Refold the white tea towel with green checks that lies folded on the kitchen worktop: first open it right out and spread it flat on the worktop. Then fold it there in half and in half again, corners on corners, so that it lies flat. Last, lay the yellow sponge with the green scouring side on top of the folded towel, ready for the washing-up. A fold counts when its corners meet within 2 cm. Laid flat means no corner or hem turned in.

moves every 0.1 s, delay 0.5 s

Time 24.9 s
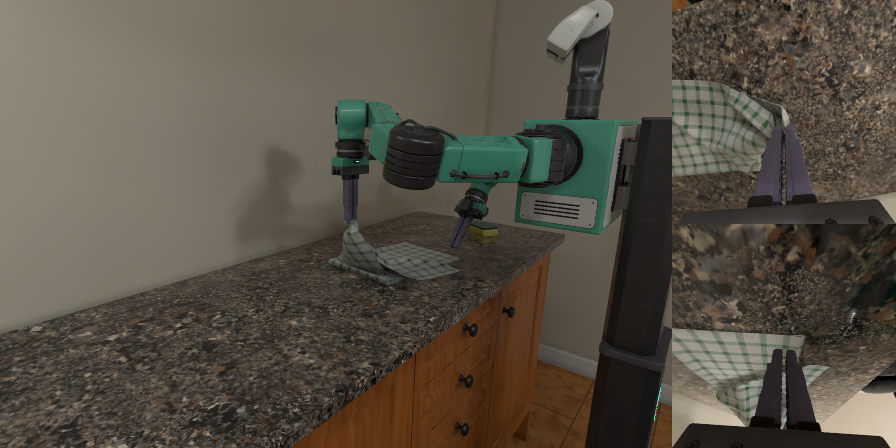C514 R589596553456583466560499420013e687522570 L505563485501600500422501437003e534519417

R497495495498535484500e469493512 L473532479501500502500
R497497495498535485508e464491511 L476528482502500502500
R497501494498535485500 L480523485503500503500
R497503492498535485504 L484520488503500503500
R496504492498534485500 L487517490503500503500
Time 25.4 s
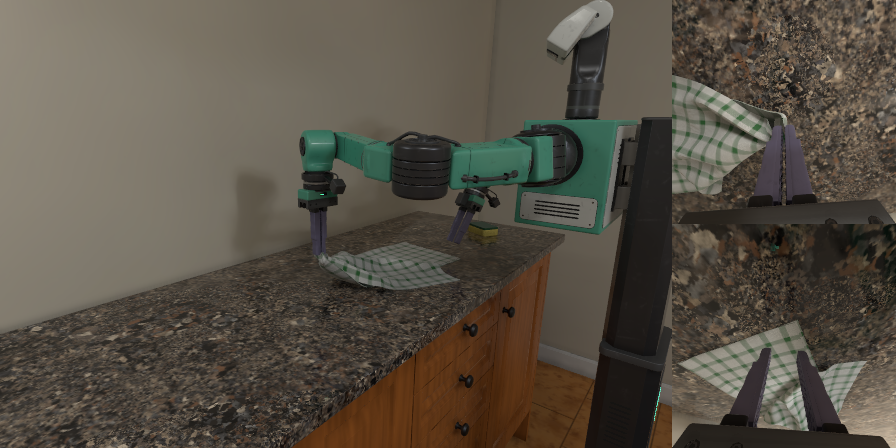C514 R588592552463592485511488401038e681521572 L488580471501600500422500437003e535523413

R496504493498531486500 L489514492503500503500
R498503494499524490500 L491510494502500503500
R500501495499516494500 L495506496502499502500
R501500498499508497500 L499502498
L501499499500500501500
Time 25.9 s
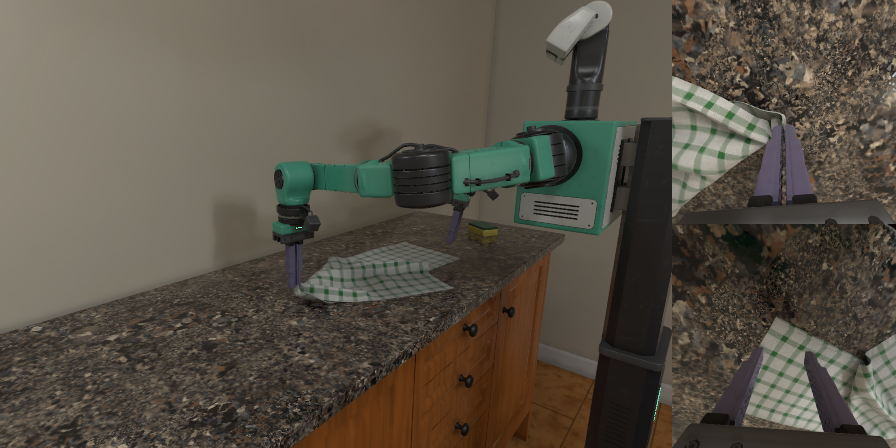C514 R585592549486599499447492416050e660518576 L476594462498600504422501437003e536526413

hold
hold
hold
hold
L502499501
